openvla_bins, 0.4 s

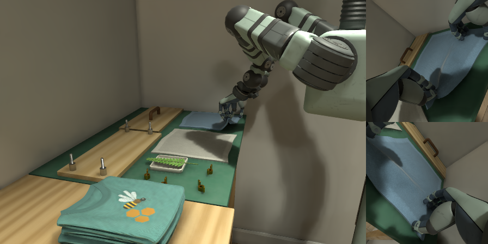R 246 -34 1271, -3 94 34, -92 -16 35, 44, tips 13 11 104, 18 68 106, 3 67 105, -11 68 102. L 187 -18 1113, -1 95 32, 83 19 -53, 0, tips 13 -30 104, 17 -41 105, 3 -42 104, -10 -39 103. Base. Camera 378, -1 -95 -31

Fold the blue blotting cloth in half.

128 131 129 128 128 128 79 128 132 128 128 124 128 128 124 128 128 124 128 128 128 128 128 128 128 0 128 128 128 128 128 128 128 128 128 128 128 128 128 128 128
